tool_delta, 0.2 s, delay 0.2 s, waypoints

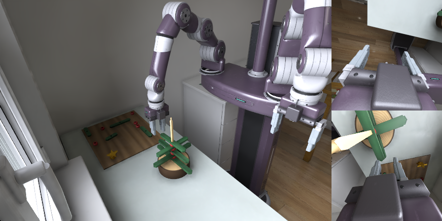R -71 568 767, -3 100 -4, -84 -4 -54, 37. L 343 409 485, 0 100 0, -58 0 82, 94. Base. Camera 1529, -3 52 85, 100 6 0

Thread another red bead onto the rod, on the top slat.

R463548500488501533500 L500500500500499500500 B500500500
